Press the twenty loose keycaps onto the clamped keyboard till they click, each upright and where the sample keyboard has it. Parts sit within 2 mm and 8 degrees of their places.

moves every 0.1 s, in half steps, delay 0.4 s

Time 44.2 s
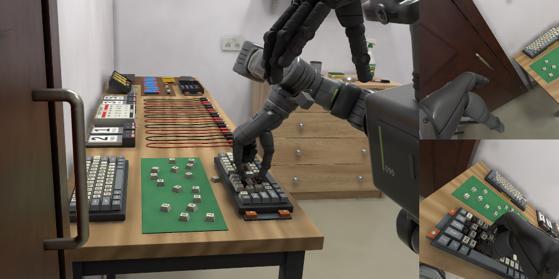C516 R525581470510599501401510489012t515528625i515566626m506543575r490541566l478539560e531531551 L533515380500600500599500517096t515512623i521394624m504394625r487393622l472396602e601519347

hold
R505492502501500488500
R511482499503500467500e499496498
R512488498504500461500
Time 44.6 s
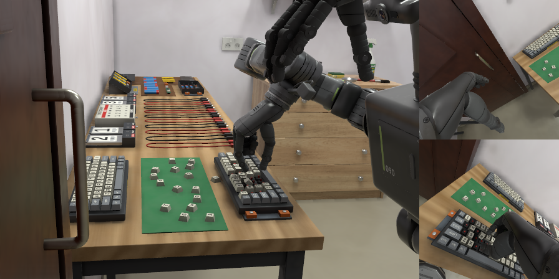C516 R526577471510599501401510489011t515528625i515565626m506543575r490541566l479539560e531530551 L533515381500600500599500517096t515512623i521394624m504394625r487393622l472396602e601519347

R508510498
R504524500501498493500
hold
hold
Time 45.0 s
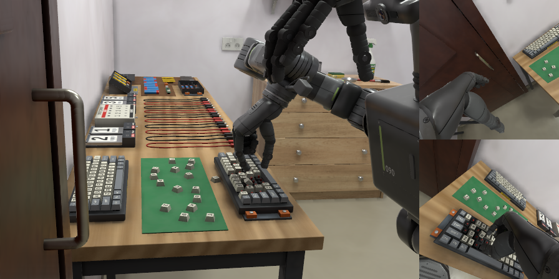C516 R527576470519598502403519489011t515528625i515565626m506543575r490541566l479539560e531530551 L533515381500600500599500517096t515512623i521394624m504394625r487393622l472396602e601519347

R502498504
hold
hold
R501502502
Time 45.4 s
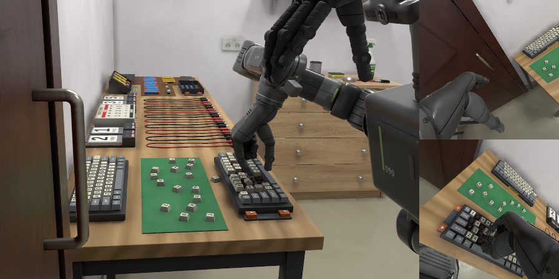C516 R528579470530595504405530488011t515528625i515565626m506543575r490541566l479539560e531532550 L533515381500600500599500517096t515512623i521394624m504394625r487393622l472396602e601519347

R501506502500502500500
R501508502
R501506502
R502504504
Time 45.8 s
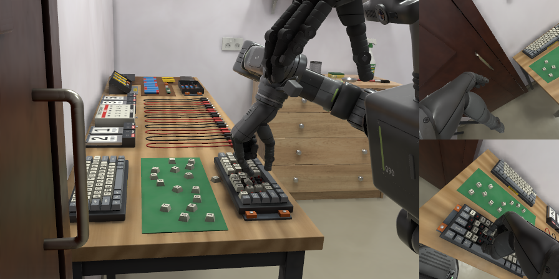C516 R528579470529596504405530488011t515528625i515565626m506543575r490541566l479539560e531532551 L533515381500600500599500517096t515512623i521394624m504394625r487393622l472396602e601519347

R502504504
R502504504
R501506502
R501506502i500501500
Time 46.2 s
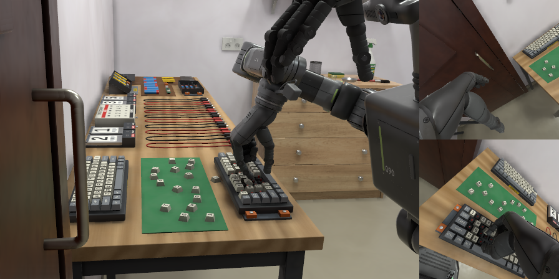C516 R528580470529596503405530489011t515528625i515565626m506543575r490541566l479539560e530532550 L533515381500600500599500517096t515512623i521394624m504394625r487393622l472396602e601519347

R501498502
hold
Ri499503500
hold
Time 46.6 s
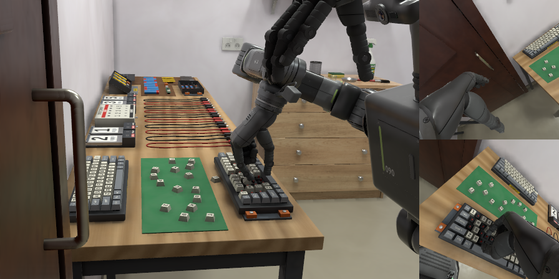C516 R528582470529595503405530489010t515528625i515563625m506543575r490541566l479539560e530533551 L533515381500600500599500517096t515512623i521394624m504394625r487393622l472396602e601519347

Ri500502500
hold
hold
hold
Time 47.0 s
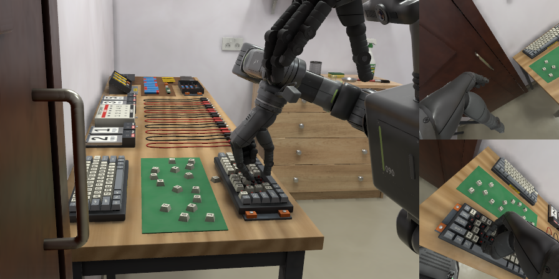C516 R528581470530595503405530489011t515528625i515565625m506543575r490541566l479539560e530533551 L533515381500600500599500517096t515512623i521394624m504394625r487393622l472396602e601519347

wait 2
R498500501
R494500501i499502501
R492502502i499502501
R492502502
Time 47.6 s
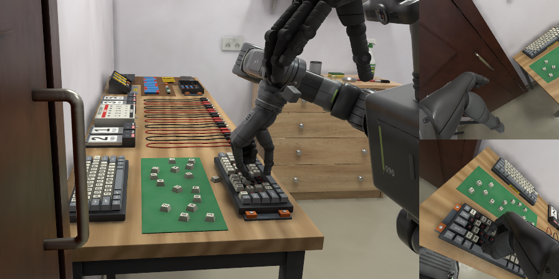C516 R528581470529596503405530489011t515528625i515565625m506543575r490541566l479539560e530533551 L533515381500600500599500517096t515512623i521394624m504394625r487393622l472396602e601519347

R494502501i499505501
R492502502
R492502502i498508502
Ri498510502
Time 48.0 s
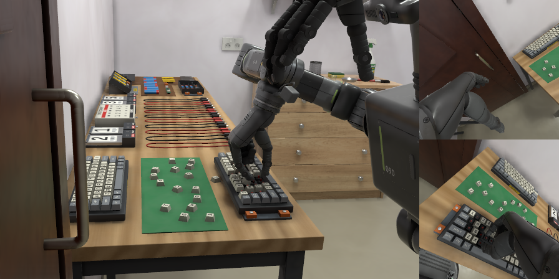C516 R527581470529596503405530489010t515528625i516562625m506543575r490541566l479539560e530533551 L533514381500600500599500517096t515512623i521394624m504394625r487393622l472396602e601519347

R497502504i498512502
Ri498513502
Ri497514502
Ri497514503
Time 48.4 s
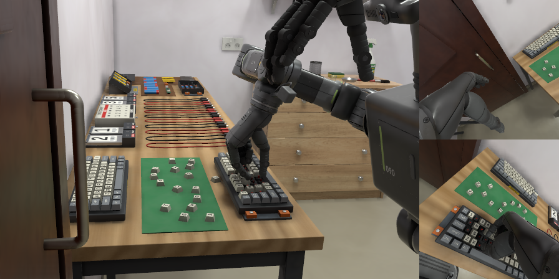C516 R525582470529596503405530489008t515528625i516559624m506543575r490541566l479539560e530534551 L533515381500600500599500517096t515512623i521394624m504394625r487393622l472396602e601519347

Ri497515503
Ri497516503
Ri497517502
R499496503500500500500
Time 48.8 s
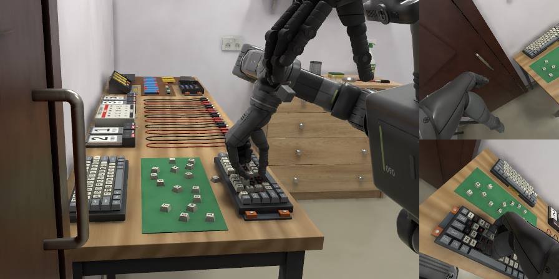C516 R525581470529596503405529489009t515528625i516561624m506543575r490541566l479539560e530534551 L533515381500600500599500517096t515512623i521394624m504394625r487393622l472396602e601519347

R499486503i497518502
R502478504499500507500i498516501
R509468504497500536500i499508500
R514464504493500558500i501491499
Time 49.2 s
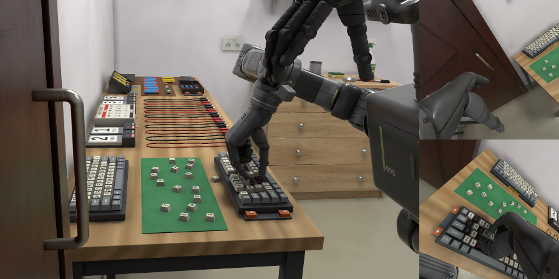C516 R525581470529596503405529489009t515528625i515562625m506543575r490541566l479539560e530534551 L533515381500600500599500517096t515512623i521394624m504394625r487393622l472396602e601519347

R514472504494500548500i501488499
Ri501490499
hold
Ri500497500
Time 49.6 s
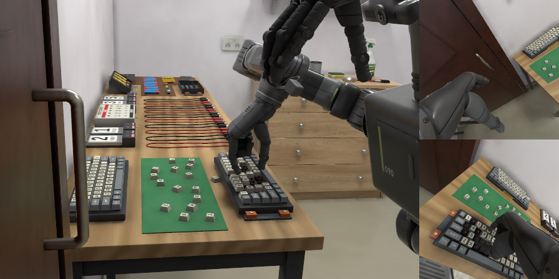C516 R525577470515599502402515488018t515528625i513578626m506543575r490541566l479539560e531531551 L532515381500600500599500517096t515512623i521394624m504394625r487393622l472396602e601519347

R501500502
R502518504501500493500i500499500
R500548504502500483500
R498562505503500480500e488534504
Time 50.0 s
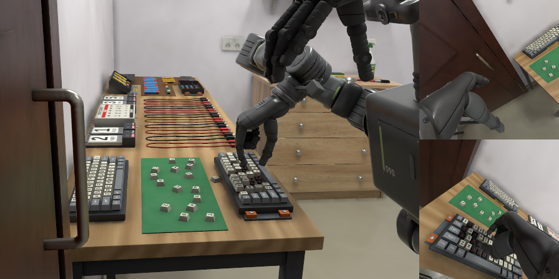C516 R525574470500600500401500488012t515528625i515567626m506543574r490541566l479539560e532527551 L533515380500600500599500517096t515512623i521394624m504394625r487393622l472396602e601519347

R500552504
R505532504
R509532504
R509520504i499503501
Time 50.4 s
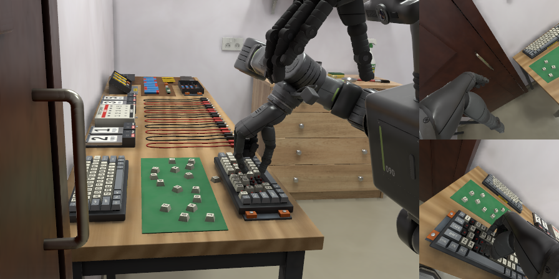C516 R525581470507600501401507488011t515528625i515565626m506543574r490541566l479539560e531530551 L533514381500600500599500517096t515512623i521394624m504394625r487393622l472396602e601519347

R509504504i499504502
R508488502
R506474503i499504502
R505470504
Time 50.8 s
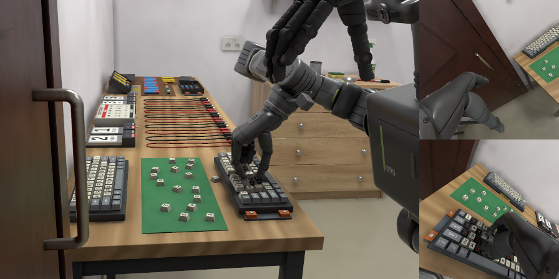C516 R524582470507600500401507489010t515528625i515563624m506543575r490541566l479539560e531532552 L533515381500600500599500517096t515512623i521394624m504394625r487393622l472396602e601519347

Ri500499499
hold
Ri500498499
Ri500499500
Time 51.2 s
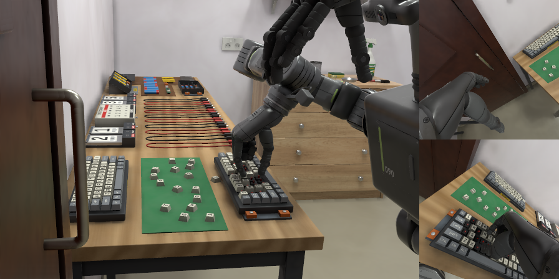C516 R525579471510600501401510488012t515528625i514568627m506543575r490541566l479539560e531531551 L533515380500600500599500517096t515512623i521394624m504394625r487393622l472396602e601519347

R497496499
R486486496500502500500
R467480488499504503500
R439484479499508507500
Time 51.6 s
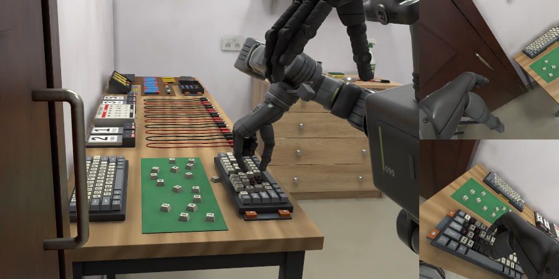C516 R525578471510600501401510488011t515528625i515566625m506543575r490541566l479539560e532530551 L533514381500600500599500517096t515512623i521394624m504394625r487393622l472396602e601519347

R417494468498512510500e488502465
R405508462498512510500e486504457
R408522463498512510500
R421538472500510509500
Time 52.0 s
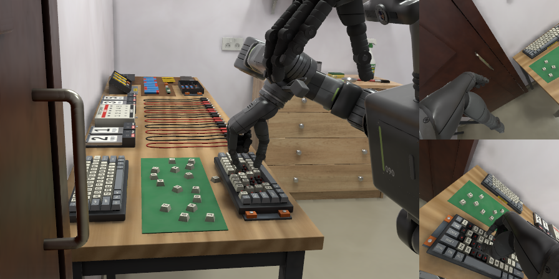C516 R521576469509600501401509490011t515528625i515565626m506543575r490541566l479539560e531529550 L533514381500600500599500517096t515512623i521394624m504394625r487393622l472396602e601519347

R441546479499508507500
R467544488
R486534494
R497518499499502503500
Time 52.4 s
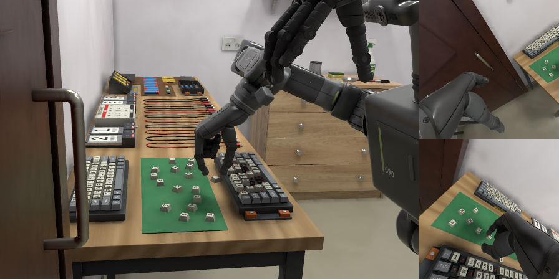C516 R502578461503600500400503499011t515528625i515565626m506543575r490541566l479539560e529530543 L533515380500600500599500517096t515512623i521394624m504394625r487393622l472396602e601519347

hold
hold
R502500504t500502500i500498500
R502514504500502500500t500506500i501494500
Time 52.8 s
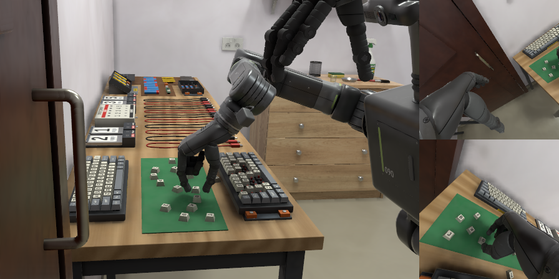C516 R496586459501600500400501501011t515528625i515565626m506543575r490541566l479539560e526536538 L533514381500600500599500517096t515512623i521394624m504394625r487393622l472396602e601519347

R502526504i501494500
R503522501500502500500t500506500i501493500
R501508502t500506500i500494500
Rt501505499i501496499m500500499r500500499
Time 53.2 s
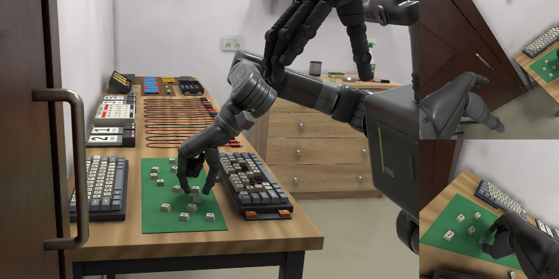C516 R496587459500600500400500502009t515529625i515564626m506543575r490541566l479539560e526536538 L533515381500600500599500517096t515512623i521394624m504394625r487393622l472396602e601519347

R501502502t501506497i501495497m500500497r500500497l500500498
R502492504
R505478504m500500497r500500497l500500497e505482502
R516470509498492501500t501505499m500500497r500500497
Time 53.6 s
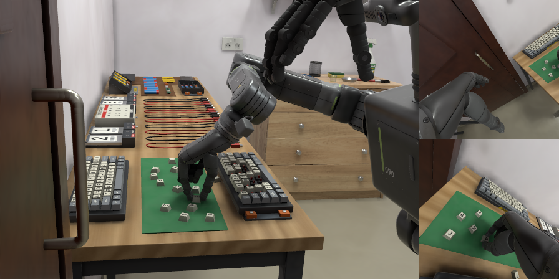C516 R496590459500600500400500503002t514534625i516559627m506543575r490541566l479539560e526538538 L533514381500600500599500517096t515512623i521394624m504394625r487393622l472396602e601519347

R530468518498480501500
R544470526500456500500m500500497r500501498l500501498
R547466529500432500500
R547472529500414500500
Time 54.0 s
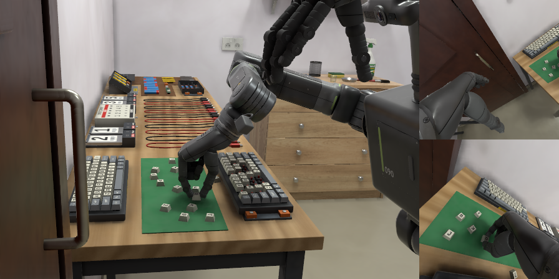C516 R496588459500600500400500503002t515534624i516559625m506543571r490541563l479539557e526537538 L533515380500600500599500517096t515512623i521394624m504394625r487393622l472396602e601519347

R545478528499406498500e531524592
R543488525499402498500e530532581
R542492523497400499500e527538567
R542500523498400501500e521542552
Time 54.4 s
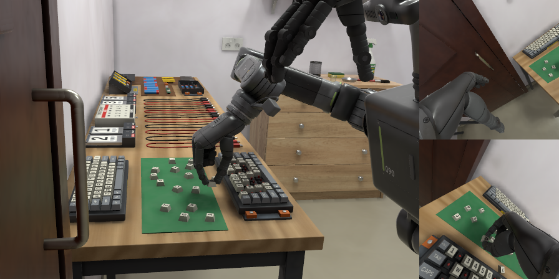C516 R505582464500600500408500461003t515534624i516559625m506544568r490541560l479540555e530536554 L533515381500600500599500517096t515512623i521394624m504394625r487393622l472396602e601519347

R541498526498402501500
R546498527500406500500
R549498528499416498500
R545500526499440498500
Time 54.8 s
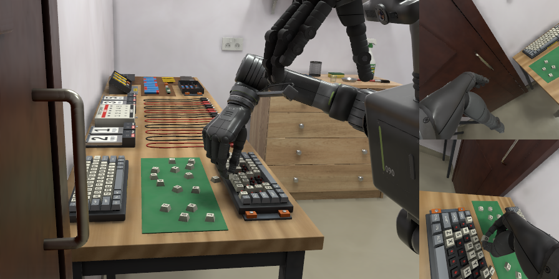C516 R513580469500600500445500417003t515534624i516559625m506544568r490541560l479540555e535541565 L533515381500600500599500517096t515512623i521394624m504394625r487393622l472396602e601519347

R536504521500466500500
R523502513500486500500
hold
hold
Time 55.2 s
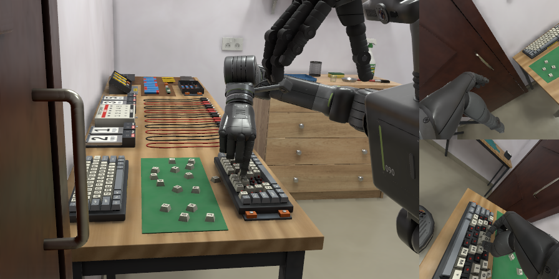C516 R521580474500600500502500400003t515534624i516559625m506544568r490541560l479540555e537548571 L533515381500600500599500517096t515512623i521394624m504394625r487393622l472396602e601519347

R501500502
hold
R501502502t500503499i500498499
R500504500t499500500i500499500
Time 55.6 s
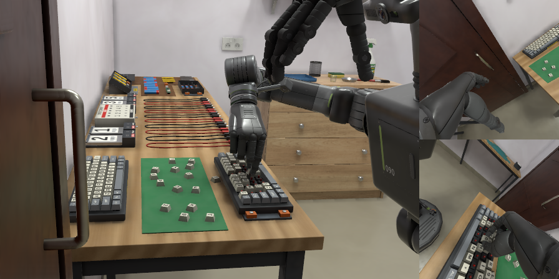C516 R525581476500600499512499401003t515534624i516559625m506544568r490541560l479540555e538550573 L533514381500600500599500517096t515512623i521394624m504394625r487393622l472396602e601519347

R500506500t500499500i500501500
Rt500498500i500502500
R503500501t501498500i500502500
Rt501497500i500503500
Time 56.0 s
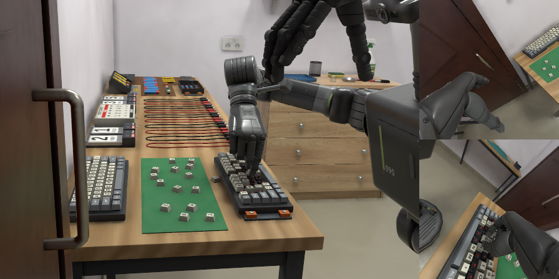C516 R525581476500600500512500401003t515534624i516559625m506544568r490541560l479540555e538551573 L533515381500600500599500517096t515512623i521394624m504394625r487393622l472396602e601519347

R501494506503500501500t501495500
R500486513510500502500
R497484520514500501500t500497500i500501500m500500501r500500501l500500501
R497490520514500501500t499500500i499502500m500500502r500499503l500499502
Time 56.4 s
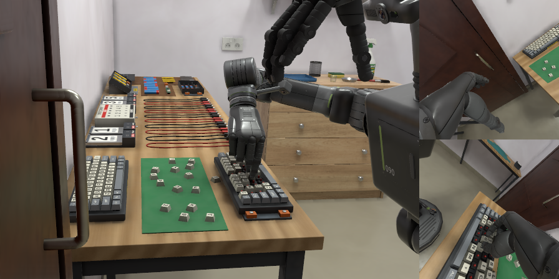C516 R525582476500600500512500401006t515532624i516561625m506544568r490541560l479540555e538551573 L533515381500600500599500517096t515512623i521394624m504394625r487393622l472396602e601519347

R498502517512500501500t500501500m500501504r500498503l501499503e499488498
R498510510t500501500r500499503e501494502
R500520504m500500502l500500502
R500532504m500500502r500500502
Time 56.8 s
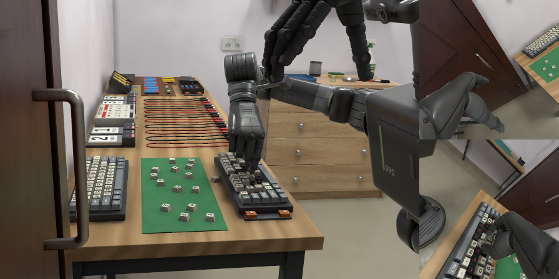C516 R524580479500600506512506401011t515527624i516563625m506543568r490541561l479540555e537549572 L533515381500600500599500517096t515512623i521394624m504394625r487393622l472396602e601519347

R500536504l500500501
R499536507i499503502m500500502l500500501
R499526512i499505503
R500508513i499508503
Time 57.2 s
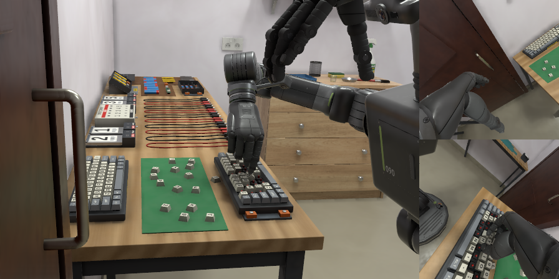C516 R524581480499600509512509401011t515528624i515563624m506544572r491540565l479539558e538547572 L533514381500600500599500517096t515512623i521394624m504394625r487393622l472396602e601519347

R499494512i499509503
R499480507i499508502
R502474504
Ri499500500
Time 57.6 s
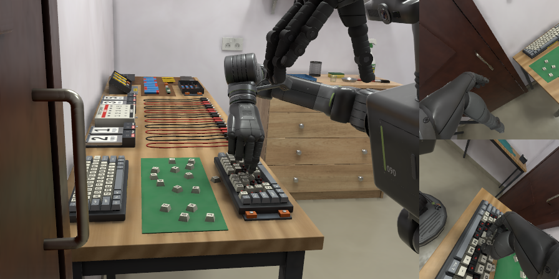C516 R524581479499600508512508401009t515528624i516561624m507544574r491540566l479539559e537548572 L533515380500600500599500517096t515512623i521394624m504394625r487393622l472396602e601519347

Ri500497499
Ri500496499
hold
R498496501503500501500i500499500
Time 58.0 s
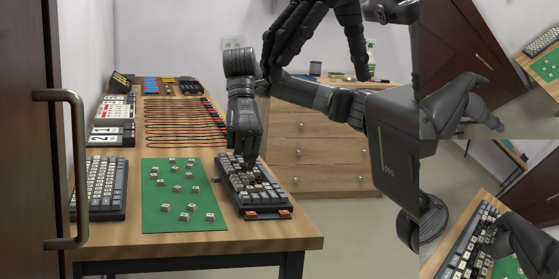C516 R524578480500600510512510401014t515528624i515569626m507544574r491540566l479539559e537547572 L532515381500600500599500517096t515512623i521394624m504394625r487393622l472396602e600519347

R496486497522500504500
R494478492540500506500e472444435
R495496491532500505500
R500520496
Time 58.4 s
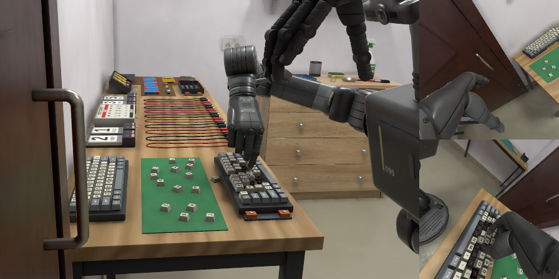C516 R524578480499599511512511401012t515528624i515566625m507544574r491540566l479539559e537546571 L533514381500600500599500517096t515512623i521394624m504394625r487393622l472396602e601519347

R501524502503500501500
hold
hold
R503498501
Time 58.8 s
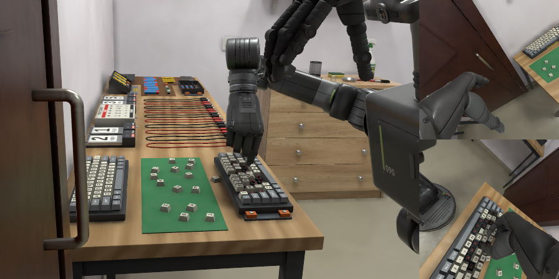C516 R523576479496596529511529405012t515528624i515566626m507544574r491540566l479539559e534539563 L533515380500600500599500517096t515512623i521394624m504394625r487393622l472396602e601518347

hold
hold
R502500504
R502502504
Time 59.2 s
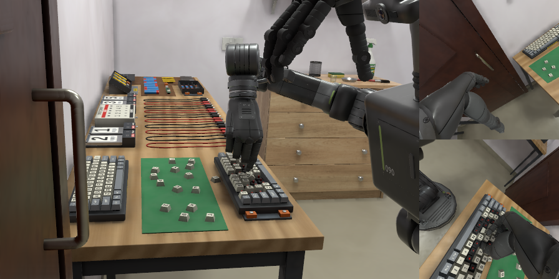C516 R523578480496595529511530405012t515528624i515566626m507544574r491540566l479539559e533540562 L533514381500600500599500517096t515512623i521394624m504394625r487393622l472396602e601518347

R501506502
R503508501
R503506501
R501504502
R501504502
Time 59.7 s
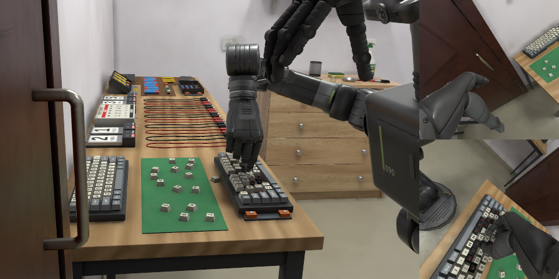C516 R523579480496596529511530405012t515528624i515566626m507544574r491540566l479539559e533541563 L533514381500600500599500517096t515512623i521394624m504394625r487393622l472396602e601518347

R501504502
R503504501
R501498502
hold
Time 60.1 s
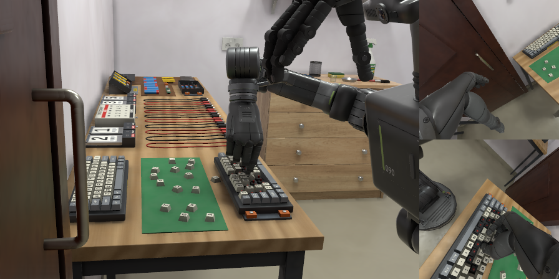C516 R523580480496595529511530405012t515528624i515566626m507544574r491540566l479539559e533541563 L533515381500600500599500517096t515512623i521394624m504394625r487393622l472396602e601519347

hold
hold
hold
hold
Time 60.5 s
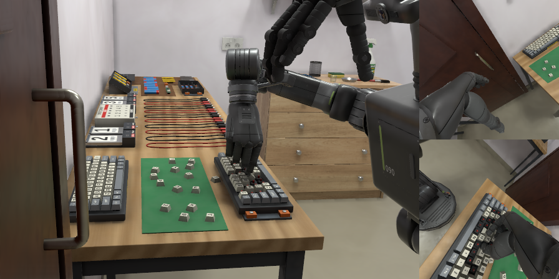C516 R523581480496596529511530405011t515528624i515565625m507544574r491540566l479539559e533542563 L533515381500600500599500517096t515512623i521394624m504394625r487393622l472396602e601519347

R504498503
R506500503
R509500504
R512502505
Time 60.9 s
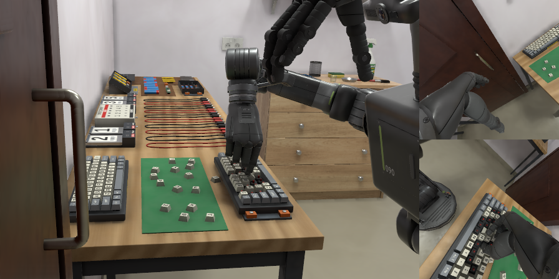C516 R523581480496596529511530405012t515528624i515565626m507544574r491540566l479539559e533542563 L533515381500600500599500517096t515512623i521394624m504394625r487393622l472396602e601519347

R512502505
R511502503
R508500502
Ri500503500
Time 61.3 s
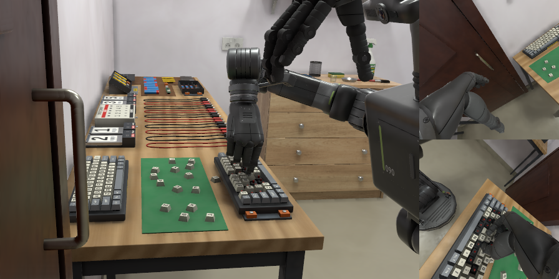C516 R523581480496596529511529405011t515528624i515564625m507544574r491540566l479539559e533542563 L533515381500600500599500517096t515512623i521394624m504394625r487393622l472396602e601518347

hold
hold
hold
R503484501i499503501
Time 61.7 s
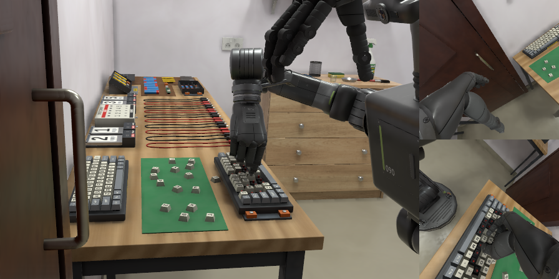C516 R525581480496596529511529405011t515528624i515563625m507544574r491540566l479539559e534542564 L533515381500600500599500517096t515512623i521394624m504394625r487393622l472396602e601519347

R501470502495500498500i499504501
R501460506468500495500i500501501
R500462513442500493500i500499500
R500474513450502495500
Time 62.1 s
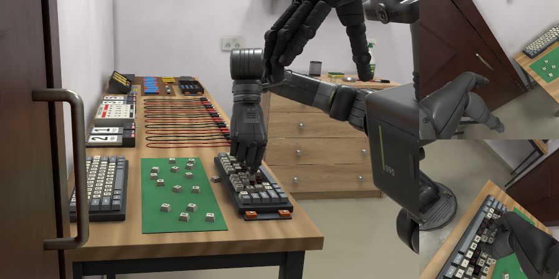C516 R525580480496596529511530405012t515528624i515565625m507544574r491540566l479539559e534541564 L533515381500600500599500517096t515512623i521394624m504394625r487393622l472396602e601519347

hold
hold
R501498497
hold
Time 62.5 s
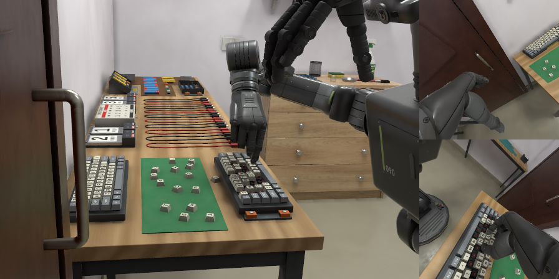C516 R525574481500600505512505401012t515528624i515566626m507544574r491540566l479539559e537546571 L533515380500600500599500517096t515512623i521394624m504394625r487393622l472396602e601519347

hold
R499532498510498502500
R495564496519498501500e485504481
R495568496516500500500
